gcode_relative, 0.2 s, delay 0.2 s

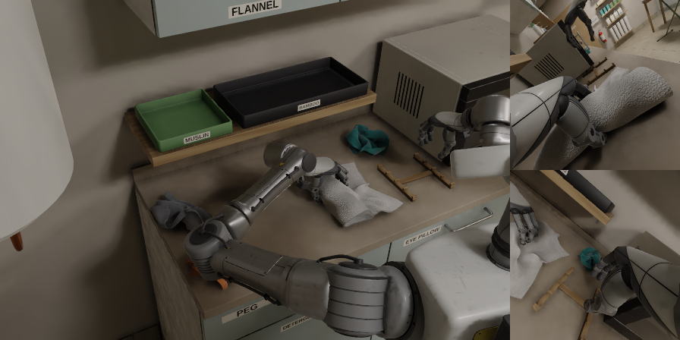R 656 -241 144, 16 6 -99, 93 32 17, 49, tips 13 18 134, 25 83 135, 7 83 135, -11 84 132. L 669 52 27, 6 -25 -97, -23 94 -25, 64, tips 12 -13 134, 25 -94 136, 6 -92 136, -11 -90 131. Base. Camera -419 521 996, 78 -18 -61, -23 -97 -1

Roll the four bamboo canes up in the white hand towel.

T1 G91 G1 X0.0 Y0.0 Z0.0 A0.0 B0.0 C0.0 S49.7
T2 G91 G1 X-0.2 Y2.4 Z0.6 A-1.0 B-0.6 C0.0 S49.7
T2 M100 (thumb) 0.6 -2.7 0.6
T2 M100 (index) 0.0 3.3 0.0
T2 M100 (middle) 0.0 3.8 -0.1
T2 M100 (ring) 0.0 3.9 0.1
